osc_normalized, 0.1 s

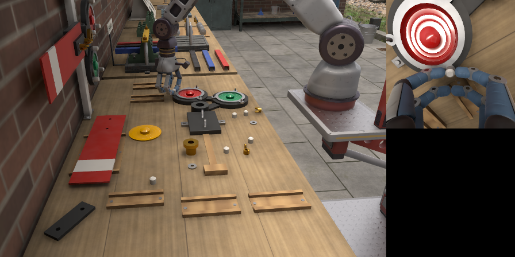R 815 -241 23, -1 1 -100, 50 87 0, 15, tips 19 -16 131, 18 15 131, -18 8 128, -18 -8 128. Base. Camera 833 1011 522, -8 -88 -47, -100 9 -1

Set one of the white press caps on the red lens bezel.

[0.000, 0.000, 0.000, 0.000, 0.000, 0.000, 0.62, 0.000, 0.003, 0.006, 0.000, 0.002, 0.007, 0.000, 0.016, 0.012, 0.000, -0.015, 0.012, 0.000, 0.000, 0.000]
